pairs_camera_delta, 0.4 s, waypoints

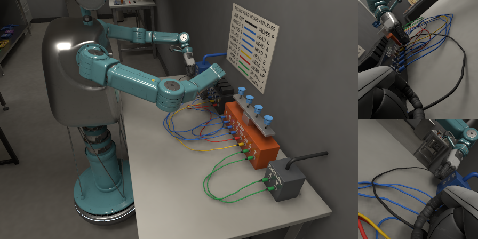R 114 -109 1250, -2 77 64, -21 -63 75, 0, tips 17 38 105, 20 52 107, 6 45 63. L 59 -257 1481, 1 86 50, -40 -46 79, 0, tips 16 -38 106, 19 -53 109, 6 -45 63. Base. Camera 716, 0 -80 -60

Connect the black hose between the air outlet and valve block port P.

R: position x=+0 y=+0 z=+0 thumb thumb_x=+1 thumb_y=+11 thumb_z=-6 index index_x=+2 index_y=-11 index_z=-7 middle middle_x=+0 middle_y=+0 middle_z=+0 | L: position x=+7 y=+0 z=+1 rotation rx=-0.5 ry=-2.2 rz=-0.4 thumb thumb_x=+3 thumb_y=-13 thumb_z=-7 index index_x=+3 index_y=+12 index_z=-8 middle middle_x=+0 middle_y=+0 middle_z=+0 | base forward=+0 left=+0 turn_left=+0.0
